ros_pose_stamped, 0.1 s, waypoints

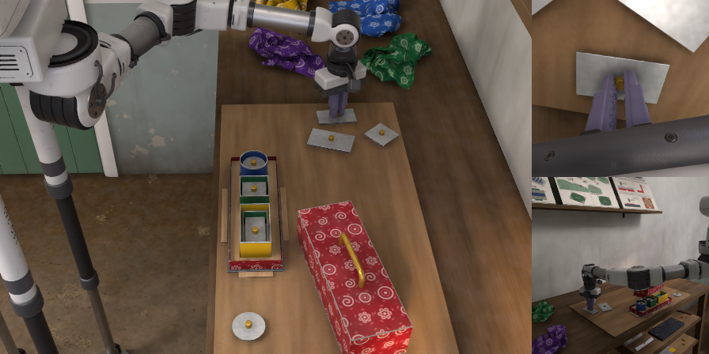R 752 320 34, 0 0 -100, -89 -45 0, 10. Base. Camera 553 -949 1037, 2 72 -69, 100 -2 0
pose: {position: {x: 0.7515, y: 0.3200, z: 0.0343}, orientation: {x: -0.851, y: 0.525, z: 0.002, w: 0.000}}
gripper: {position: 0.0096}
base: {forward: 0.0000, left: 0.0000, turn_left: 0.000}

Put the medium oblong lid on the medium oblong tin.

pose: {position: {x: 0.7481, y: 0.3126, z: 0.0720}, orientation: {x: -0.855, y: 0.519, z: 0.003, w: -0.001}}
gripper: {position: 0.0003}
